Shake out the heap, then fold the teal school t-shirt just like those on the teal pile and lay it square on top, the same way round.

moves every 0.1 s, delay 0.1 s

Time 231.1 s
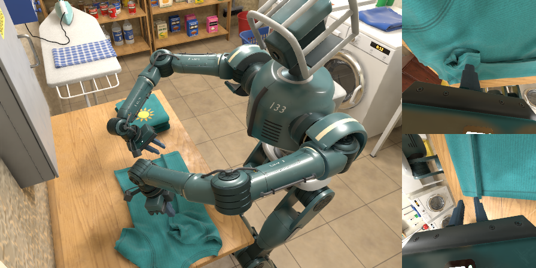C543 R455716463559577526430564468023e456645511 L471715391534594497513499599000e512637354

R513500489 L514500489 B508485499
R513500489 L514500489 B508485499
R513500488 L514500489 B507485499
R513500488 L513499489501499500500 B507485499
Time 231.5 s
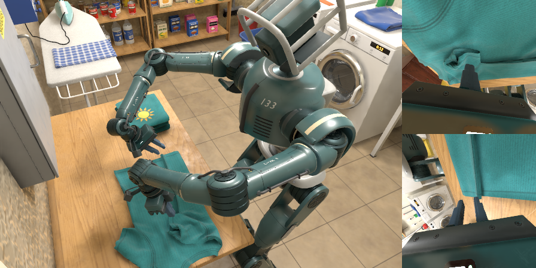C543 R455716463558577527430564468023e451646513 L471715391534594496513499599000e510636353

R512500489 L513499490 B507485499
R511500490 L512500490 B507486499
R511500490 L512501490 B506487499
R511499491 L511500491 B506488499
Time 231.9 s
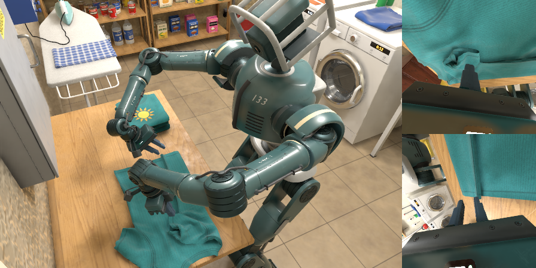C543 R455716464559577527430564468023e445646516 L471715391534594497513498599000e509634351

R510500491 L511500492 B505488499
R509500492 L509500492 B505489500
R508500493 L508500493 B505490500
R507500494e499497495 L507499494 B504492500
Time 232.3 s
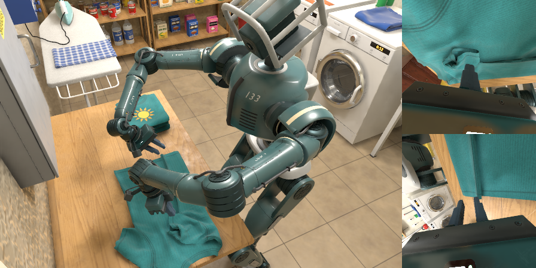C543 R456716464559577526430564468023e441647517 L471715391534594497513499599000e508634351

R506500495 L506500495 B503493499
R505500496 L506500496 B503495499
R504500497 L504500497 B502496500
R502500498 L502500497 B501497500
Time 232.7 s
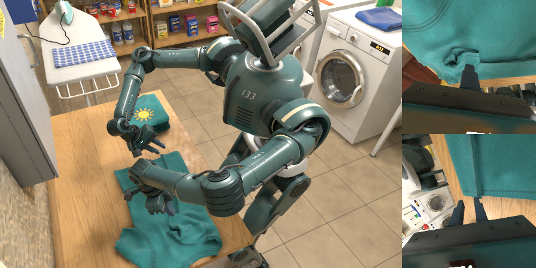C543 R455716464559577526430564469023e438646518 L471715391533594497513499599000e507633350

hold
hold
R500500499
hold
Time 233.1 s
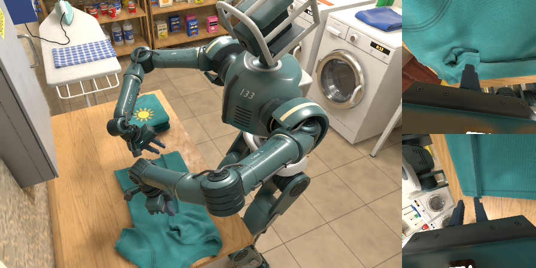C543 R456716464559577526430564469023e438646518 L471715391534594497513499599000e507633350

hold
R499500500 L499499499500500500510
R493498497498500504500 L494495496500501502507
R486497494497500507503 L488491492501501504507
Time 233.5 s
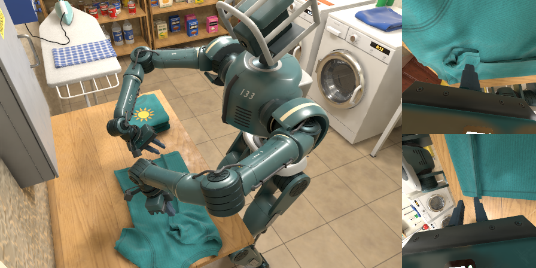C543 R455716464558577526430564468023e438646518 L471714391533594497513499599004e507632350

R483496492496500509500 L485490490501502505500
R482497491496500509500 L484491489501502504504
R482498492496500509500 L484492489501502504500
R482499492496500508500 L483494489501501505503
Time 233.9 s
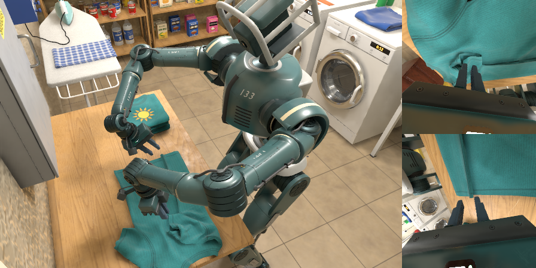C543 R449714461549584522423554465026e438644518 L465711387528596497516498599010e508631349

R482500492497500508500 L483495490501502505500
R481500491497500509503 L482496489500502505504
R481500491496500509500 L482498489500502505500
R481500491496500509500 L482499489501502504503
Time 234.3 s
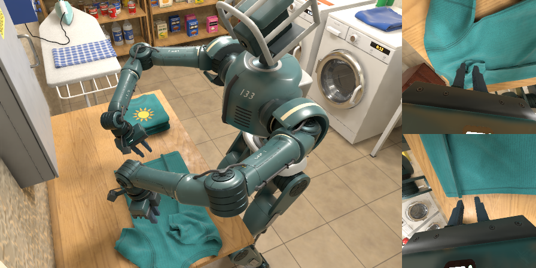C543 R441714457538591518417542463029e438642517 L458708383521598498518498598017e509631349

R480501491496500509500 L481500489501502504500
R480502491496500509500 L480501488500502505503
R481503491496500508500 L480502488500502505500
R481504491496500508503 L480503488501502505504
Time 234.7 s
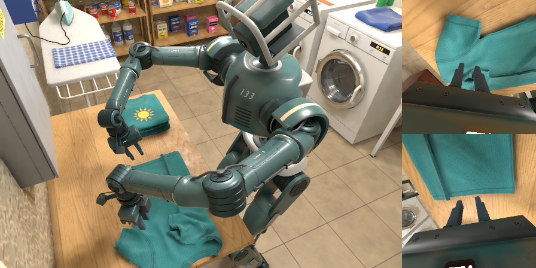C543 R432715453525596511412527460029e438641516 L449708377514599498522499598023e508633350

R480505490496500509500 L479504488501502505500
R480506491496500509500e499497495 L478505488500503505503
R479507491496500509500 L478506488500503505500
R479507491496500509500 L478508487500502505504
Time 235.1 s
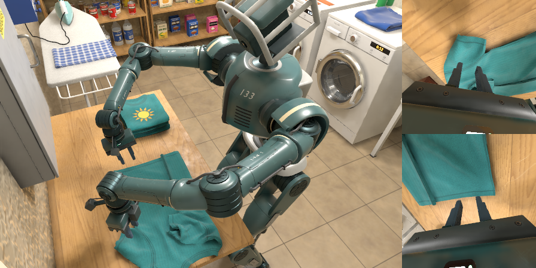C543 R424717449514599506410515459032e437640515 L441710373508600499525499597030e506635352

R479508490496500509500 L477509487500502505500
R480508491497500508503 L478509488500502505500
R488505494498500505500 L486506492
R496502498 L495502497
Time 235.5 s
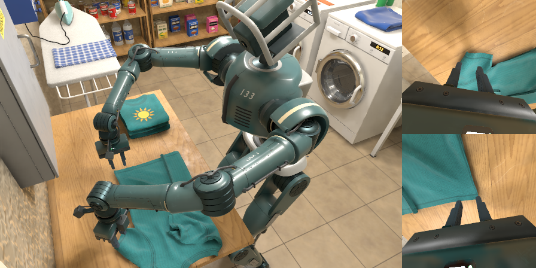C543 R415720445502600501409502459034e437641512 L431713368501600500528500596034e503639355

hold
hold
hold
hold
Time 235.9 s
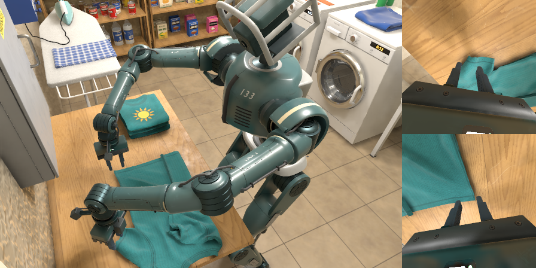C543 R414721445500600500409500459035e437642512 L430714367500600500528500596034e502640356

R500503499 L501507500500503500500
R500507499 L501514501500505500500
R500509499 L501517501500505500500
R500508499 L501515501500505500500
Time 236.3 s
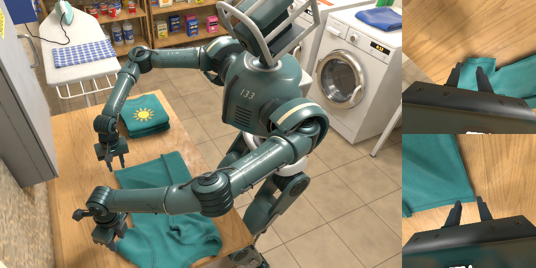C543 R414723444500600500409500459035e437642512 L430717367500600500532500595034e502642356

R500507499 L502514501500506500500
R500507499 L502514501500506500500
R499507499 L501512500500505500500
R500506500 L500510500500504500500
